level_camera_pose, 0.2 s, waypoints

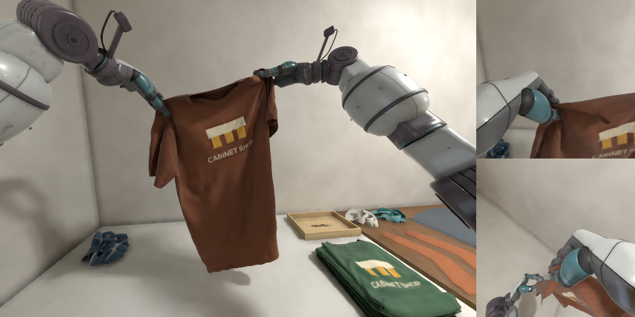R 71 -196 576, -91 18 -36, -37 -1 93, 0, tips 20 46 153, 31 61 154, 5 59 153. L -231 -78 531, 51 71 49, 37 33 -87, 0, tips 21 -51 154, 31 -66 156, 6 -64 154. Base. Head -8 8. Camera 566, 0 14 99, 100 0 0
R518451394409518464463499593000t500500500i500500500m500500500 L442481383551571549537533413000t500500500i500500500m500500500 B500500500 E500500

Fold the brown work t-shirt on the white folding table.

R519451396406519470470498595000t506536484i496476488m502490494 L441476385547572551537536415000t505462482i497527488m501510495
